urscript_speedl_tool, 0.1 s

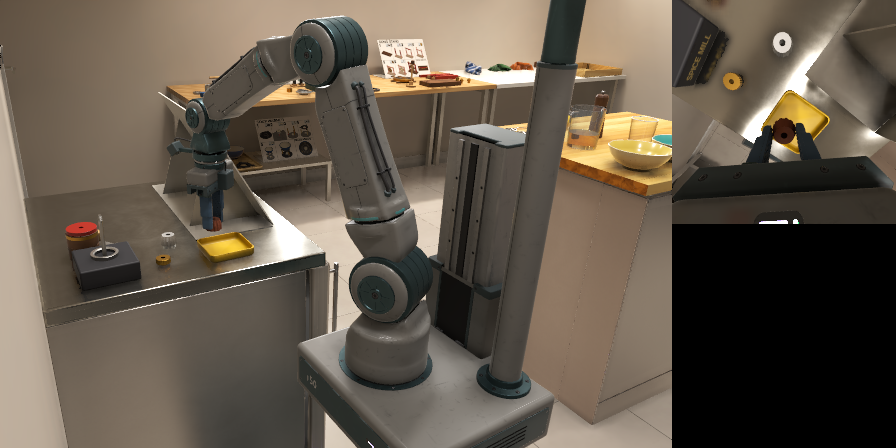R -248 473 1143, -1 100 0, 32 0 95, 33. Base. Camera 552, 1 38 92, 100 -3 0

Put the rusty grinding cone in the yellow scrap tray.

speedl(in_tool([-0.046, 0.050, 0.052, 0.00, 0.00, 0.00]), a=5)
rq_move(255)
set_base([0.000, 0.000, 0.00])
